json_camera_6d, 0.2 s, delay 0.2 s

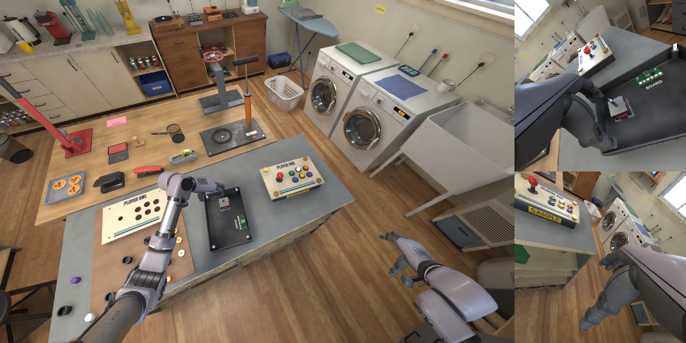R 459 289 600, 0 54 84, 20 -82 53, 96, tips 15 -12 123, 26 105 124, 5 106 125, -16 106 122, -40 102 103. L -210 115 802, 0 53 84, -90 36 -23, 77, tips 15 -1 124, 25 -93 125, 5 -93 125, -11 -40 66, -27 -37 60. Base. Head 11 57. Camera 855, 0 -54 -84
{"right": {"position": [0.459, 0.289, 0.600], "rotation": [-0.980, -0.168, 0.106, 0.198, -0.824, 0.530], "gripper": 0.096, "thumb": [0.015, -0.012, 0.123], "index": [0.026, 0.105, 0.124], "middle": [0.005, 0.106, 0.125], "ring": [-0.016, 0.106, 0.122], "little": [-0.040, 0.102, 0.103]}, "left": {"position": [-0.210, 0.115, 0.802], "rotation": [0.432, 0.762, -0.482, -0.902, 0.364, -0.233], "gripper": 0.077, "thumb": [0.015, -0.001, 0.124], "index": [0.025, -0.093, 0.125], "middle": [0.005, -0.093, 0.125], "ring": [-0.011, -0.040, 0.066], "little": [-0.027, -0.037, 0.060]}, "base": [0.000, 0.000, 0.000], "head": [0.200, 0.999]}

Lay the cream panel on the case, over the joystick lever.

{"right": {"position": [0.459, 0.290, 0.599], "rotation": [-0.980, -0.167, 0.107, 0.199, -0.824, 0.530], "gripper": 0.096, "thumb": [0.015, -0.012, 0.123], "index": [0.026, 0.105, 0.124], "middle": [0.005, 0.106, 0.125], "ring": [-0.016, 0.106, 0.122], "little": [-0.040, 0.102, 0.103]}, "left": {"position": [-0.288, 0.115, 0.804], "rotation": [0.679, 0.629, -0.379, -0.734, 0.577, -0.359], "gripper": 0.078, "thumb": [0.015, 0.000, 0.124], "index": [0.025, -0.093, 0.125], "middle": [0.005, -0.094, 0.125], "ring": [-0.011, -0.041, 0.065], "little": [-0.027, -0.038, 0.059]}, "base": [0.000, 0.000, 0.000], "head": [0.197, 1.000]}
